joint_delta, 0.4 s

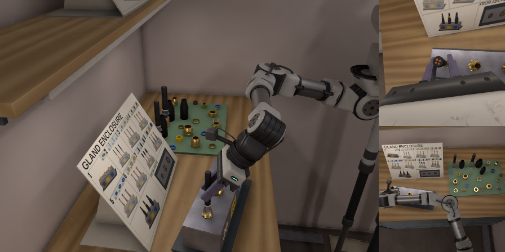R joints -15 105 -90 82 -110 90 86, 682 504 164, 56 10 -82, 17 -98 0, 27. Torso joints 627. Base. Camera 563 1126 708, 22 -84 -49, -97 -24 -1

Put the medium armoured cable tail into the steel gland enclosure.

R504497516522495519513500 T501 B500500500
